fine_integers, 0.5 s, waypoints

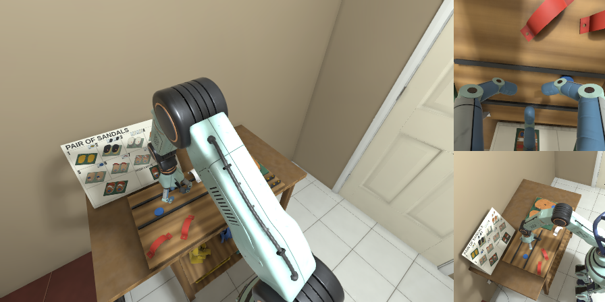R 487 -113 81, -1 -1 -100, 69 73 -2, 44, tips 0 -30 133, 26 14 132, -26 15 133. Base. Camera 23 142 737, 46 -61 -65, -80 -60 0
48710,-11328,8076,-11567,-29158,234,4351,0,-2971,13292,2579,1441,13220,-2585,1527,13296,0,0,0

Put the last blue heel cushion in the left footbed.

52364,-3306,5096,-13006,-28533,56,4334,0,-2967,13300,2533,1448,13207,-2571,1528,13304,-5,10,0
